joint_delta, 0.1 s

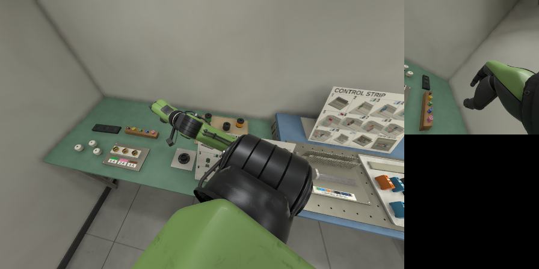R joints -6 36 136 -55 30, 509 -269 321, 64 -13 -76, 76 2 65, 22, tips 15 21 124, 15 73 125, 6 43 74, -10 40 66. Torso joints 768. Base. Head -52 54. Camera 94 -58 753, 36 -46 -81, -79 -61 0

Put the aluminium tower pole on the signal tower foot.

R402683450636662499t500500499i500500500m500500500r500500500 B500500500 E501500
